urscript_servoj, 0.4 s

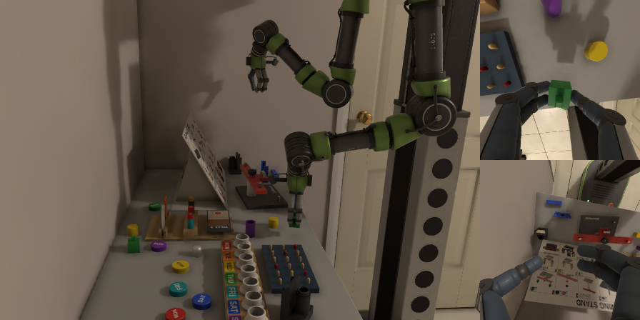R joints 25 -3 135 -30 -102 -145, 370 -417 366, 0 0 -100, -26 97 0, 46, tips 0 -32 130, 12 31 131, -12 31 131. L joints -9 -18 96 40 -84 78, 312 116 64, 0 1 -100, -25 -97 -1, 26, tips 0 21 145, 12 -22 147, -12 -22 147. Torso joints 803. Base. Camera 586 1264 578, -9 -96 -28, -100 9 2
servoj([0.4413, -0.0444, 2.3508, -0.5260, -1.7819, -2.5275]) # right
rq_move(162) # right
set_thumb([0.000, -0.032, 0.130]) # right
set_index([0.012, 0.031, 0.131]) # right
set_middle([-0.012, 0.031, 0.131]) # right
servoj([-0.1509, -0.3055, 1.6686, 0.6904, -1.4720, 1.3584]) # left
rq_move(201) # left
set_thumb([0.000, 0.021, 0.145]) # left
set_index([0.012, -0.022, 0.147]) # left
set_middle([-0.012, -0.022, 0.147]) # left
set_torso([0.803])
set_base([0.000, 0.000, 0.0000])

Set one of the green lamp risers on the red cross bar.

servoj([-0.3997, -0.2294, 1.8048, 0.6628, -1.3840, 1.8087]) # left
rq_move(232) # left
set_thumb([0.000, 0.005, 0.139]) # left
set_index([0.012, -0.008, 0.142]) # left
set_middle([-0.012, -0.009, 0.143]) # left
set_base([0.000, 0.000, 0.0001])
